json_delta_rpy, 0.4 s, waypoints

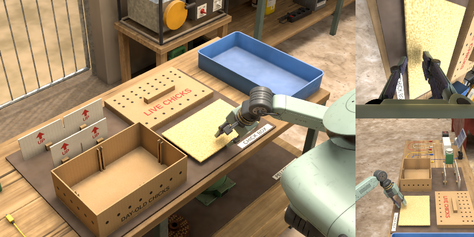R 674 -78 904, 47 8 -88, 87 15 47, 38. Base. Camera -235 738 1963, 64 -44 -63, -56 -83 1

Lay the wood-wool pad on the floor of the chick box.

{"arm": {"position": {"x": 11.1, "y": 2.2, "z": -16.0}, "rotation": {"roll": 0.1, "pitch": 0.4, "yaw": 0.5}}, "base": {"forward": -0.1, "left": -0.4, "turn_left": 0.0}}
